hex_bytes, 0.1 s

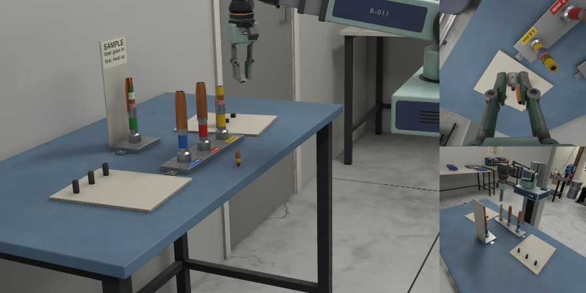R 42 366 1836, -2 100 5, -95 -1 -31, 19. Camera 1388, -1 29 96, 100 5 0

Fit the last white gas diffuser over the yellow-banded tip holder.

7FC8B27A57AA6B7702E3B
